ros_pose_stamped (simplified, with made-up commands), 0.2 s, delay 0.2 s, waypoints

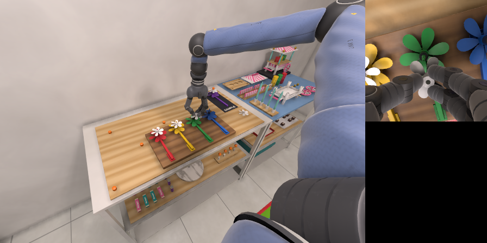R 695 -428 129, -1 0 -100, -27 -96 0, 5, tips 0 -15 177, 15 11 178, -15 13 178. Base. Head -28 41. Camera 130 -46 659, 66 -35 -66, -47 -89 0
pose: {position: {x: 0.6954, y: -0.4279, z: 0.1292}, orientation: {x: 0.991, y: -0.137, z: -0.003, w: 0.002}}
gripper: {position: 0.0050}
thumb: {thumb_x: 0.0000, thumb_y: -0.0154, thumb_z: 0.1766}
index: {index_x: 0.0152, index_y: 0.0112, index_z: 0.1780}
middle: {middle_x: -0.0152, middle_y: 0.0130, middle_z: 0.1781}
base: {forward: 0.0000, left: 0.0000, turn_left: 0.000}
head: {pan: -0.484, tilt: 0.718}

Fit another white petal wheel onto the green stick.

pose: {position: {x: 0.7218, y: -0.4251, z: 0.1276}, orientation: {x: 0.993, y: -0.117, z: -0.004, w: 0.001}}
gripper: {position: 0.0000}
thumb: {thumb_x: 0.0000, thumb_y: -0.0116, thumb_z: 0.1748}
index: {index_x: 0.0152, index_y: 0.0098, index_z: 0.1776}
middle: {middle_x: -0.0152, middle_y: 0.0106, middle_z: 0.1772}
base: {forward: 0.0001, left: 0.0000, turn_left: 0.000}
